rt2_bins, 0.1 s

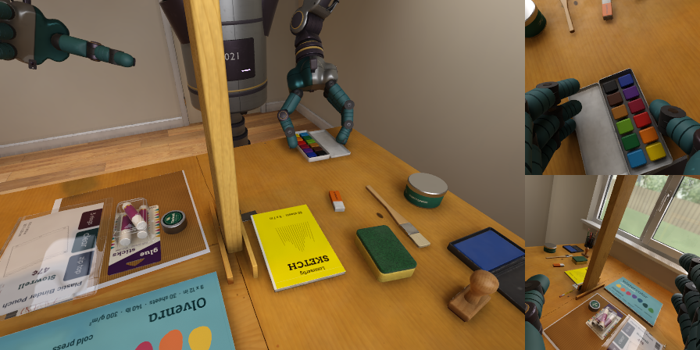R 528 -444 320, 85 53 -7, 52 -78 35, 202, tips 0 -119 232, 37 116 235, 0 116 235, -37 116 235. L 583 117 38, 61 -15 -78, -41 -90 -14, 110, tips 0 75 232, 37 -63 235, 0 -63 235, -37 -76 234. Camera 1204 -286 413, -77 28 -58, 36 93 -2

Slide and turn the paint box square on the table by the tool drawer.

0 128 128 128 128 128 128 0 128 128 128 128 128 128 128 128 128 128 128 128 128 131 128 128 128 115 120 128 128 128 128 128 128 128 128 128 128 127 128
